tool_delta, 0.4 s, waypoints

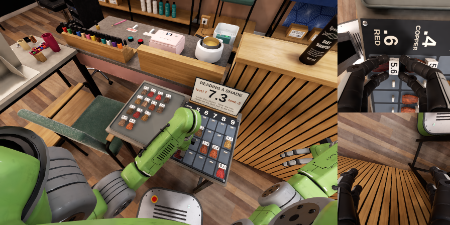R 553 613 158, 0 100 0, -98 0 18, 126, tips 18 -74 147, 18 74 147, -18 74 147, -18 -74 147. L 58 659 239, 0 100 0, 42 0 91, 19, tips 19 18 146, 18 -17 147, -18 -17 146, -18 17 146. Base. Head 10 56. Camera 688, 0 83 55, 100 0 0

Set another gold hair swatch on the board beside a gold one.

R500500500500500500500 L500501493500500500504t500501500i500497500m500498500r500502500 B500500500
